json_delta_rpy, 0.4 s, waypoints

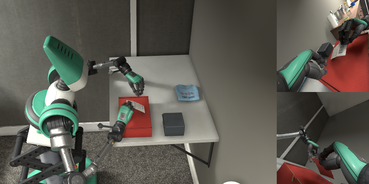R 463 4 131, 40 87 -27, 22 20 96, 0, tips 15 41 124, 24 51 125, 7 52 125, -10 43 56, -22 42 51. L 528 119 123, 22 -25 -94, -63 71 -33, 6, tips 15 -36 124, 23 -57 126, 6 -57 125, -9 -40 66, -21 -39 60. Base. Camera 376 -1496 1381, 8 79 -61, 100 -10 0

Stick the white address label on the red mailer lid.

{"right": {"position": {"x": -3.9, "y": 0.1, "z": -8.6}, "rotation": {"roll": 0.3, "pitch": 2.9, "yaw": 0.7}, "thumb": {"thumb_x": 1.8, "thumb_y": 14.9, "thumb_z": -6.6}, "index": {"index_x": -2.4, "index_y": -8.6, "index_z": -3.7}, "middle": {"middle_x": -2.0, "middle_y": -8.8, "middle_z": -4.8}, "ring": {"ring_x": -0.3, "ring_y": -0.5, "ring_z": -0.2}, "little": {"little_x": 0.7, "little_y": -0.8, "little_z": 0.7}}, "left": {"position": {"x": 2.7, "y": -10.9, "z": -0.6}, "rotation": {"roll": 2.0, "pitch": 1.8, "yaw": 0.9}, "thumb": {"thumb_x": 0.1, "thumb_y": 0.1, "thumb_z": 0.0}, "index": {"index_x": -0.5, "index_y": -0.4, "index_z": -0.2}, "middle": {"middle_x": 0.0, "middle_y": 0.4, "middle_z": 0.0}, "ring": {"ring_x": 0.0, "ring_y": 0.0, "ring_z": 0.1}, "little": {"little_x": 0.0, "little_y": -0.1, "little_z": 0.4}}}
